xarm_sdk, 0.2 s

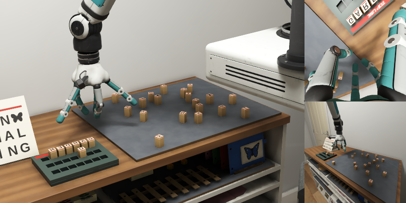R 589 260 932, 0 0 -100, 99 -14 0, 34, tips 0 -24 146, 111 -36 131, 15 20 147, -15 20 147, -113 -37 129. Base. Camera -535 853 1444, 76 -54 -36, -59 -80 -4
arm.set_servo_cartesian([588.9, 260.2, 932.5, 180.0, -0.1, 81.8])
arm.set_gripper_position(182)
arm.move_thumb(0.0, -24.5, 146.3)
arm.move_index(111.3, -36.5, 130.5)
arm.move_middle(14.9, 20.3, 146.7)
arm.move_ring(-14.5, 20.4, 147.1)
arm.move_little(-112.9, -36.7, 128.8)
base.move(0.0, 0.0, 0.0)

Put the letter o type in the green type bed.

arm.set_servo_cartesian([613.1, 200.5, 937.3, 180.0, -0.1, 68.8])
arm.set_gripper_position(183)
arm.move_thumb(0.0, -24.6, 146.3)
arm.move_index(113.2, -37.1, 128.7)
arm.move_middle(15.3, 20.9, 146.8)
arm.move_ring(-14.6, 20.5, 147.1)
arm.move_little(-112.0, -36.1, 129.2)
